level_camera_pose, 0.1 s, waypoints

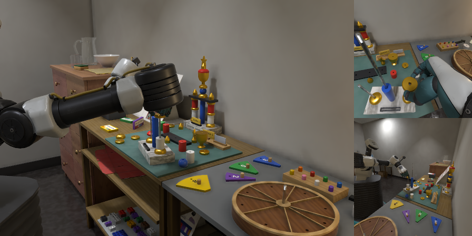R -59 291 1118, -1 87 50, 100 2 -1, 23, tips 16 19 124, 15 70 126, 6 45 63, -10 43 57, -22 41 52. Base. Camera 1210, 0 27 96, 100 0 0
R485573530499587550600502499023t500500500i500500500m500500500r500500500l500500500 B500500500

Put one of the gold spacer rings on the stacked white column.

R485584530500587550600500500008t501508499i501492499m500500499r500500499l501501499
